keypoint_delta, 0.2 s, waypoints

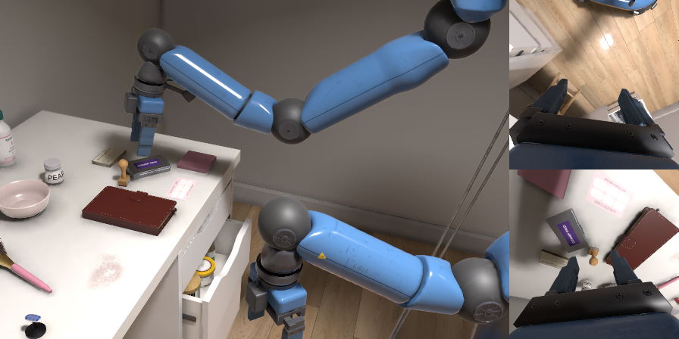R -219 596 1080, -17 98 -7, 38 0 -93, 59. L 70 684 625, 0 100 0, 48 0 -88, 94. Camera 700, 3 51 86, 100 -6 0

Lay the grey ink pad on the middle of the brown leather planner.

R506514532476498511503498473 L500500500
